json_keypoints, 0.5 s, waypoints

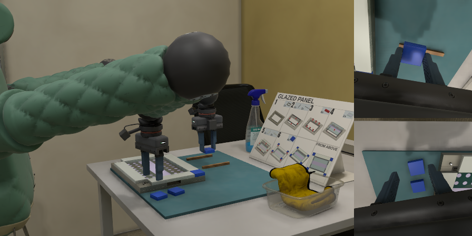R 523 -87 94, 0 0 -100, -36 93 0, 56. L 807 161 87, 1 0 -100, 99 13 1, 39. Camera 234 -1225 476, 31 94 -18, 95 -32 -3
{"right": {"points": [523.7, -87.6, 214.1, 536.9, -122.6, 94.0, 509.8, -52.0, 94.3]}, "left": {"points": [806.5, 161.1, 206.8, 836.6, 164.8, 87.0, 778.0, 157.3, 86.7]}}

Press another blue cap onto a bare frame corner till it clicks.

{"right": {"points": [523.6, -86.4, 214.3, 536.9, -121.5, 94.3, 509.7, -51.0, 94.4]}, "left": {"points": [713.4, 270.1, 205.9, 738.4, 273.0, 86.0, 689.4, 267.4, 85.8]}}
